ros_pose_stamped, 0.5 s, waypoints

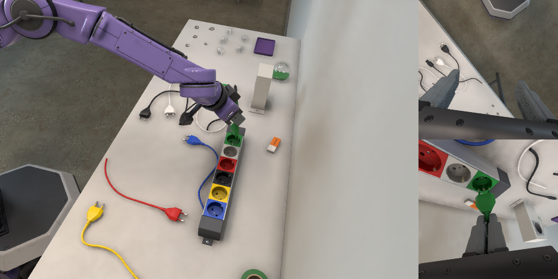R 692 -543 126, 63 0 -78, 0 100 0, 8. L 482 -84 344, 0 0 -100, 0 100 0, 94. Camera 272 -1014 709, 39 55 -74, 85 -52 6
right_pose: {position: {x: 0.6916, y: -0.5432, z: 0.1259}, orientation: {x: -0.001, y: 0.943, z: 0.000, w: 0.334}}
right_gripper: {position: 0.0077}
left_pose: {position: {x: 0.4824, y: -0.0835, z: 0.3437}, orientation: {x: 0.000, y: 1.000, z: 0.000, w: 0.000}}
left_gripper: {position: 0.0940}

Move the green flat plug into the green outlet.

right_pose: {position: {x: 0.6922, y: -0.5439, z: 0.1095}, orientation: {x: 0.007, y: 0.944, z: -0.003, w: 0.330}}
right_gripper: {position: 0.0000}
left_pose: {position: {x: 0.4821, y: -0.0835, z: 0.3440}, orientation: {x: 0.000, y: 1.000, z: 0.000, w: 0.000}}
